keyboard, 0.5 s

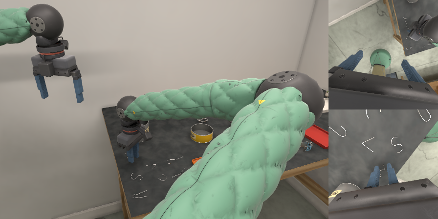R -120 590 718, 0 100 0, -49 0 -87, 22. L -307 302 649, 0 100 0, 97 0 -25, 110. Camera 631, 0 47 88, 100 1 0

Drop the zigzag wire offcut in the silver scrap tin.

R> d1 f23 x11
